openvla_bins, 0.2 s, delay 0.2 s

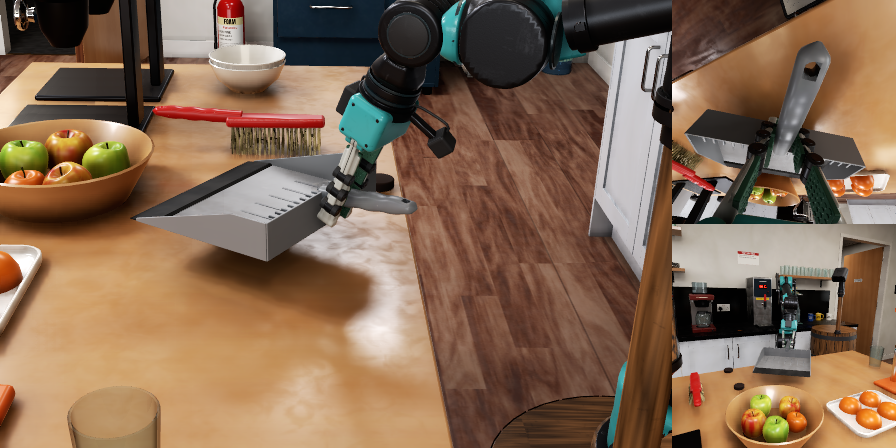R 3 -23 1185, -34 74 58, -54 35 -76, 20. Camera 572, 2 -91 -42

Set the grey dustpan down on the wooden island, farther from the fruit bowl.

124 131 120 127 153 140 1
